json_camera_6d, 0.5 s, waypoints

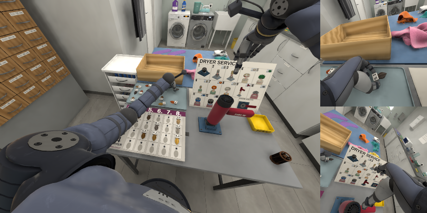R 306 -169 425, 0 66 75, 46 -67 58, 96, tips 15 -12 123, 21 106 124, 4 106 125, -13 107 122, -28 104 102. L 109 -138 825, 39 52 76, 27 72 -64, 16, tips 15 -25 125, 15 -69 126, 6 -43 73, -10 -40 66, -21 -39 59. Base. Head 27 49. Camera 550, 0 -66 -75
{"right": {"position": [0.306, -0.169, 0.425], "rotation": [-0.887, -0.347, 0.304, 0.462, -0.667, 0.585], "gripper": 0.096, "thumb": [0.015, -0.012, 0.123], "index": [0.021, 0.106, 0.124], "middle": [0.004, 0.106, 0.125], "ring": [-0.013, 0.107, 0.122], "little": [-0.028, 0.104, 0.102]}, "left": {"position": [0.109, -0.138, 0.825], "rotation": [0.881, -0.451, -0.142, 0.268, 0.723, -0.636], "gripper": 0.016, "thumb": [0.015, -0.025, 0.125], "index": [0.015, -0.069, 0.126], "middle": [0.006, -0.043, 0.073], "ring": [-0.010, -0.040, 0.066], "little": [-0.021, -0.039, 0.059]}, "base": [0.000, 0.000, 0.000], "head": [0.480, 0.851]}

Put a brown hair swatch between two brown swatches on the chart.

{"right": {"position": [0.306, -0.169, 0.425], "rotation": [-0.887, -0.347, 0.304, 0.462, -0.667, 0.585], "gripper": 0.096, "thumb": [0.015, -0.012, 0.123], "index": [0.021, 0.106, 0.124], "middle": [0.004, 0.106, 0.125], "ring": [-0.013, 0.107, 0.122], "little": [-0.028, 0.104, 0.102]}, "left": {"position": [0.109, -0.144, 0.818], "rotation": [0.882, -0.448, -0.144, 0.264, 0.724, -0.637], "gripper": 0.000, "thumb": [0.015, -0.034, 0.123], "index": [0.015, -0.060, 0.124], "middle": [0.006, -0.043, 0.074], "ring": [-0.010, -0.040, 0.066], "little": [-0.021, -0.039, 0.059]}, "base": [0.000, 0.000, 0.000], "head": [0.480, 0.850]}
